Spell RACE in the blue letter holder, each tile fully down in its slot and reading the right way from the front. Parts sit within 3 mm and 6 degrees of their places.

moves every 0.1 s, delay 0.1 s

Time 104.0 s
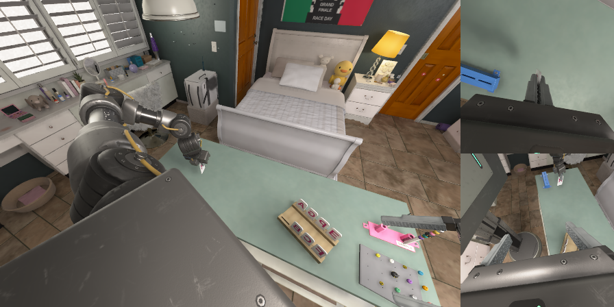C546 R567579266432564535539492592110e643560191 L459660384506595530598499481003e402558356

L461501509500481501500
L461501509500481500500
L461501508500481500500
L460501508500481500500
L460501507500481500500
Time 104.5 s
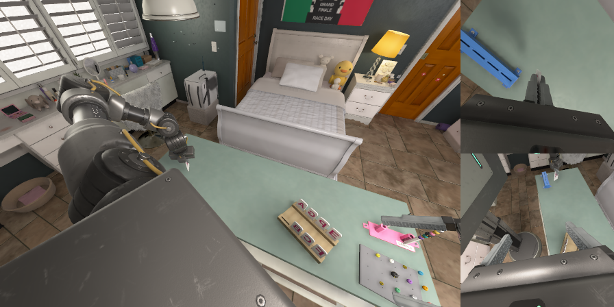C546 R567579266432564535539492592110e642560191 L438661389495595530598500517003e397552352

L460501506500481500500
L461501506500481500500
L460501505500481500500
L461501504500481500500
L461501503500480500500
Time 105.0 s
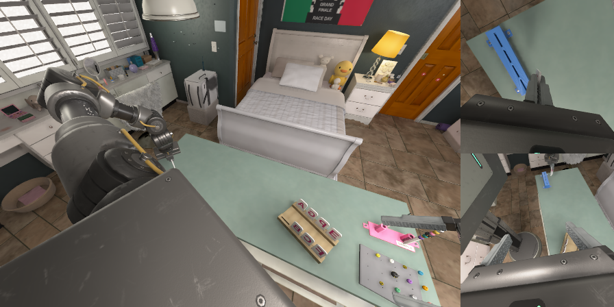C546 R567579266432564535540492592110e642560191 L416662392485595526586500551003e394548349

L460501503500480500500
L461502503500481500500e496499496
L460503502500481501500e497501497
L461505501500481501500e498503498
L463509500500482500500e501507502
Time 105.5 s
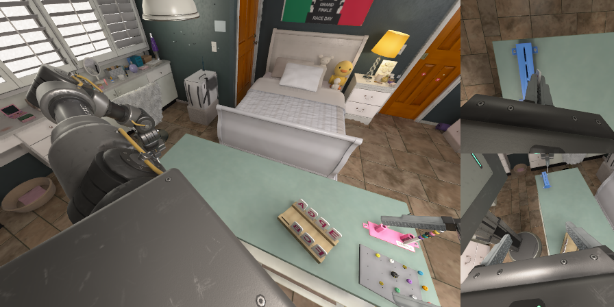C546 R568579266432564535540492592110e643560191 L395663393476595519562500579003e393548348

L468517500500483500500e505512506
L475522500500486500500e509516509
L486521500500492500500
L496516500
L501508499
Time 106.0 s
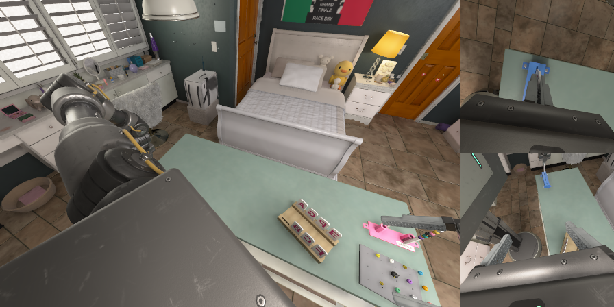C546 R568579266432564535540492592110e643560191 L381673393473595512541500591003e396554351

L500501499
hold
hold
hold
hold
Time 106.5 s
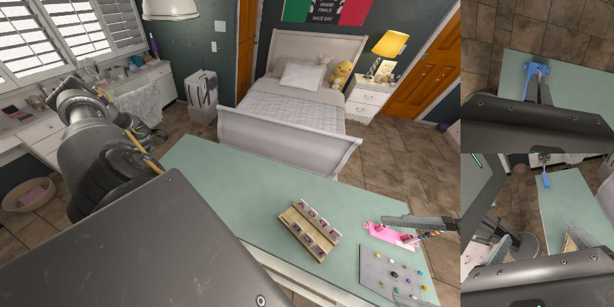C546 R567579266432564535539492592110e643560191 L381674393473595513541500591003e396555351

L501500500
hold
hold
hold
L499504502
L497508503
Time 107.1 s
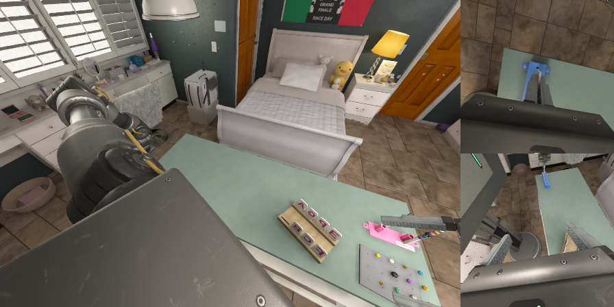C546 R567579266432564535539492592110e642560191 L381675394473595513541500591003e397555352

L498508502
L499506500
L500506499
L500506500
hold
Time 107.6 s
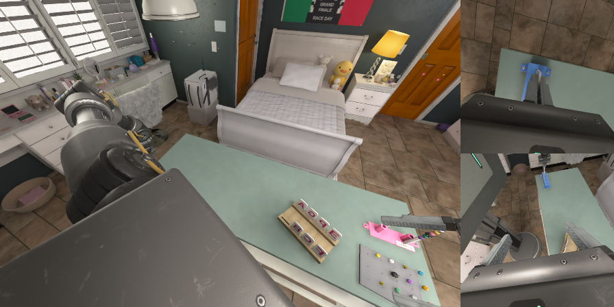C546 R567579266432564535540492592110e643560191 L381679394473595513541500591003e398559353

L500501500
hold
hold
L500504499
L500509499
L500509500
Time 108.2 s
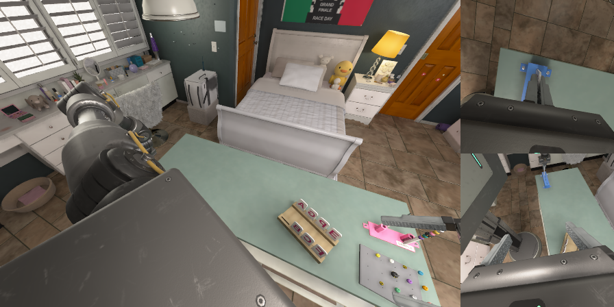C546 R567579266432564535539492592110e643560191 L381680394473595513541500591003e399560354

L500506500500500500527
hold
hold
hold
L500500501
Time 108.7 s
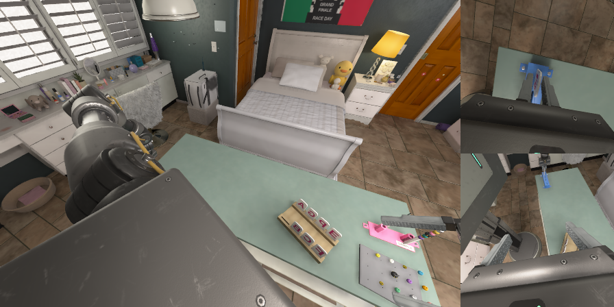C546 R567579266432564535539492592110e642560191 L381682394473595513541500591030e400562354

hold
hold
hold
L500494499
L500486500
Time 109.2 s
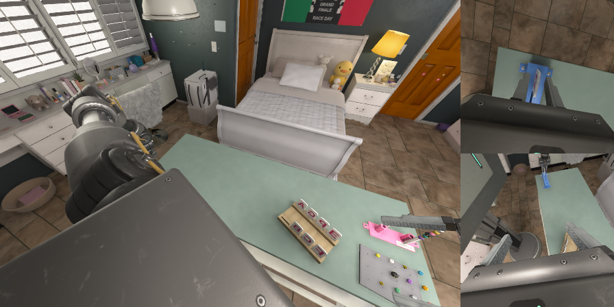C546 R567579266432564535539492592110e642560191 L381682394473595513541500591030e399561354

L501474500
L505466500
L520467500499501499500
L536474500498502497500
L549485501498503496500
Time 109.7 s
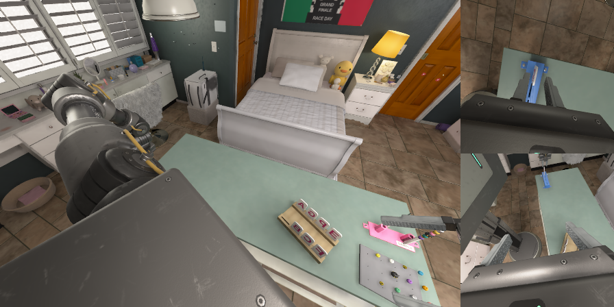C546 R568579266432564535539492592110e643560191 L387668394474596512542500591030e395551350

L554495501498504496500
L557500500497504496500
L556501499497504496500
L558502498498504495500
L558502496498504495500
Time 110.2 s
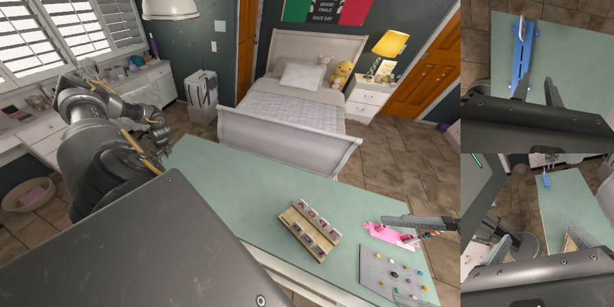C546 R567579266432564535539492592110e643560191 L416665394482598510549500587030e400556354

L557501495497504496500
L556501495497503496500
L557501494497503495500
L556501492497504496500
L557501492497505496500e528513515
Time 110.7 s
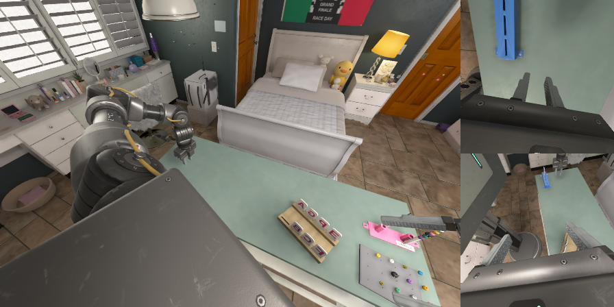C546 R567579266432564535539492592110e643560191 L450666391492599506555500584030e411565361

L556501491497504496500e529512514
L556500490497504496500
L555502488497504496500
L555501487497504496500
L554501487497504496500
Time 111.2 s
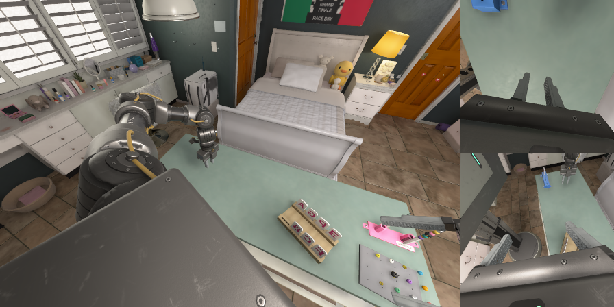C546 R567580266432564535540492592110e642560191 L477667386499600501561500579030e428573368

L555500486497504496500
L554501484497504496500
L555501483497503496500e540506507
L554501482496504496500e542502506
L554500481496504496500e541504503
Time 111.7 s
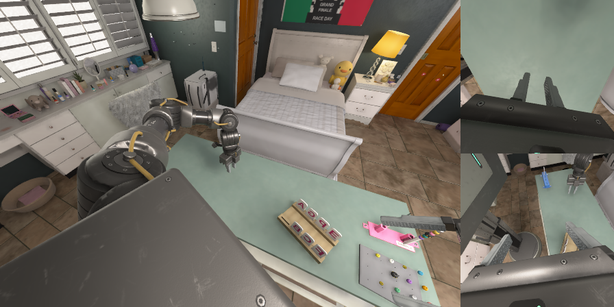C546 R567579266432564535540492592110e643560191 L507667378506600495566500575030e450578372

L553500480497504496500
L552500479497504496500
L552500478496504496500
L551501478496504497500
L552501476497504497500
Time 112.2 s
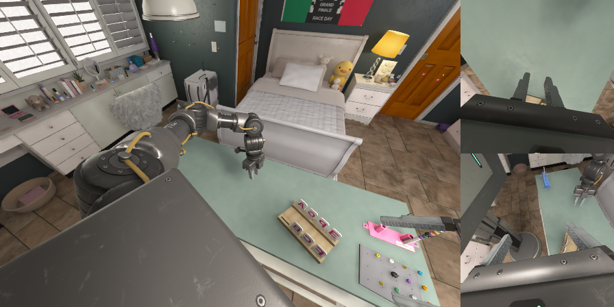C546 R567580266432564535540492592110e643560191 L536668367512598487572500569030e473583371

L551500475497504496500
L550500475497504496500
L549500474496504496500
L548500473496503497500
L549501471496503497500
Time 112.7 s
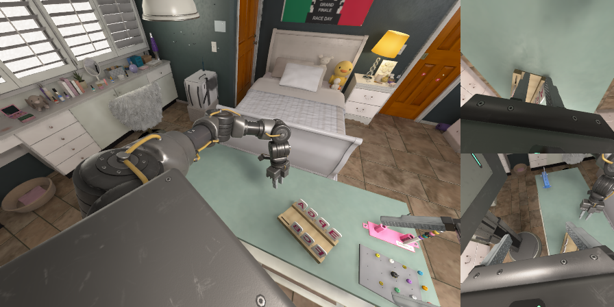C546 R567580266432564535540492592110e642560191 L563668353517596479577500564030e496586363

L548502471496504497500
L543504473497504497500
L537505476498503497500
L525506484
L512507492
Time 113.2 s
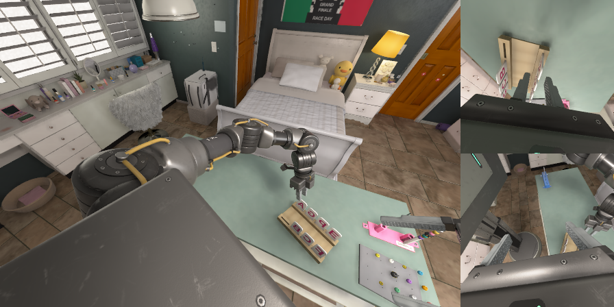C546 R567580266432564535540492592110e642560191 L586670339520594473581500559030e516587350

L504505497
hold
hold
hold
hold
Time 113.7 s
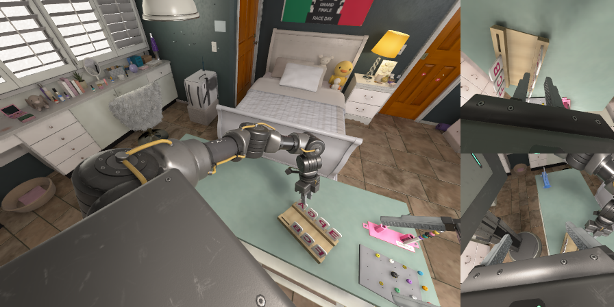C546 R567580266432564535539492592110e642560191 L589672338520594473581500559030e517587349

hold
hold
L499500500
hold
hold
hold
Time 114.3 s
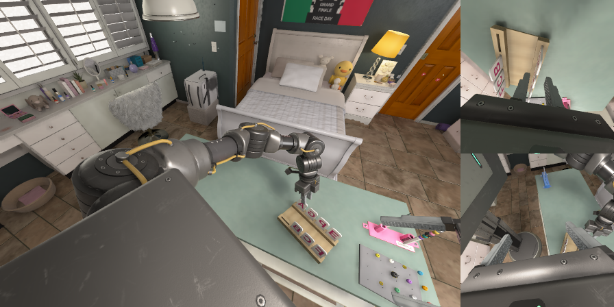C546 R567580266432564535540492592110e642560191 L588672338520594473581500559030e517588349

R500500500 L500506500
L500512500
L500519500
L500522500
L500521499
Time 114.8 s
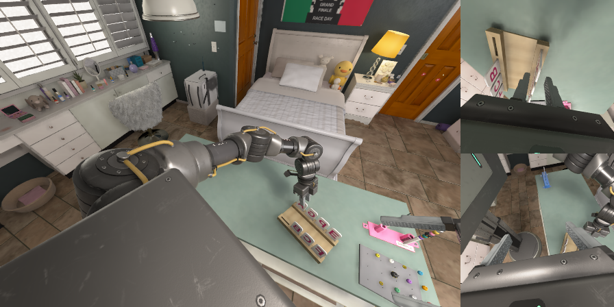C546 R568580266432564535540492592110e642560191 L588679338520594473581500559030e519591346

L500516500500500500470
L500510500
L499505500
L500502500
L500501500
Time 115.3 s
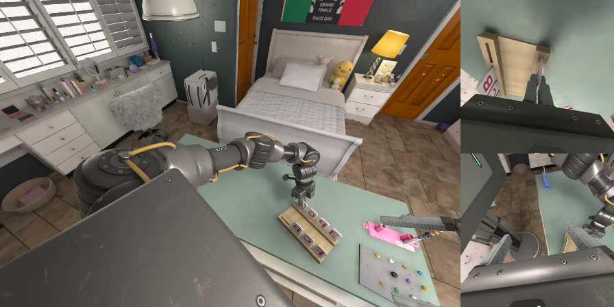C546 R568580266432564535539492592110e642560191 L588684338520594473581500559004e521593343

hold
hold
L500495500
L500487500
L500473500500502500500
L498462500500504500500e494478519
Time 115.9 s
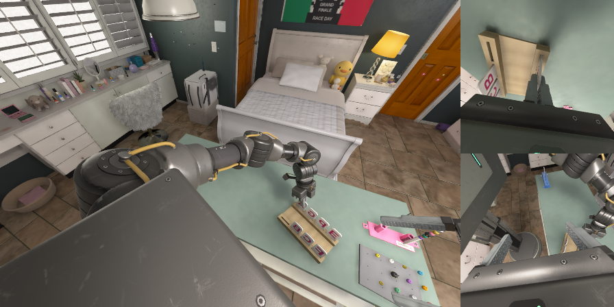C546 R567580266432564535539492592110e642560191 L588680338520594473581500559003e519590346

L495454502500509500500
L489453506499514500500
L476461514499518500500e488468522
L463474521499519501500e480467525
L455486526500519501500e474474524
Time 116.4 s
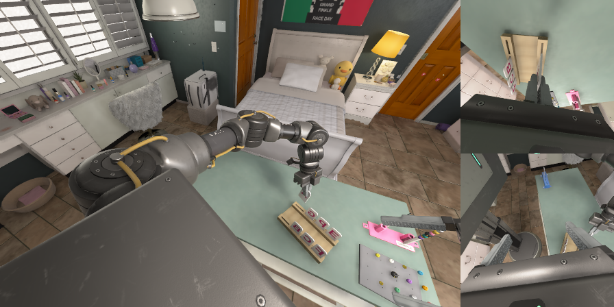C546 R567579266432564535540492592110e642560191 L581658342514594469592499539003e512574358

L451494528500519500500e471484522
L450498527499518500500e472483520
L450499525499518501500
L450499525500519501500
L449499524500519500500
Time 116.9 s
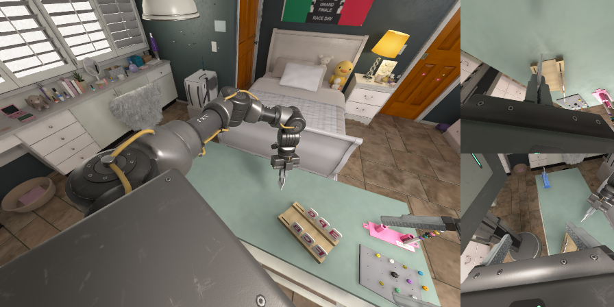C546 R568579266432564535540492592110e643560191 L555656356502594466600500505003e497565368

L449499523500519500500e473486512
L448500522500518500500e474482511
L448499521500518500500
L448499519501519500500
L447499519501519501500
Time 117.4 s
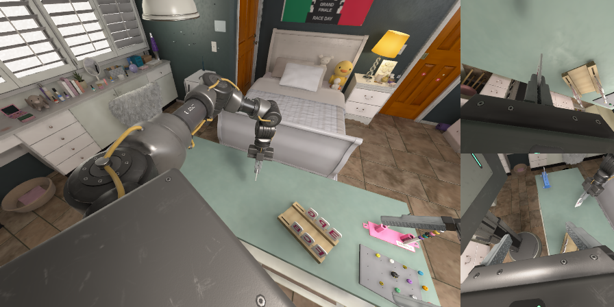C546 R568579266432564535539492592110e643560191 L527655368491594467595499470003e481558374

L447500518500519501500
L447499517500518500500
L445499516500518500500
L446499515500519501500
L446500514500519501500
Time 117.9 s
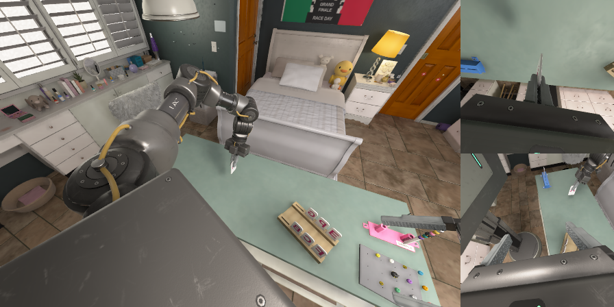C546 R568579266432564535539492592110e642560191 L497655377480594473579500439003e464554376

L446500513500519500500
L446499512500519500500
L445499510500518500500
L445499509500518500500
L445499509501519500500
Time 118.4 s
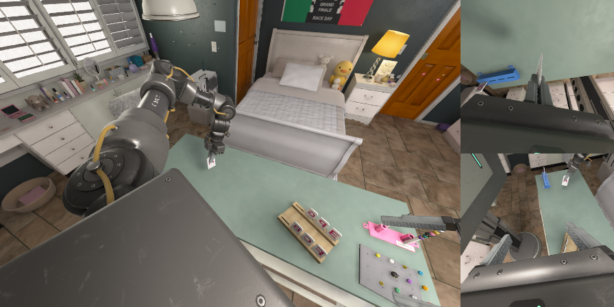C546 R568579266432564535539492592110e642560191 L467655384472594481553499415003e442551375

L445499508501519501500
L446500506500518501500
L445500505500518500500
Re500500501 L446499505500519500500e450509478
L445499503500519500500e449512474
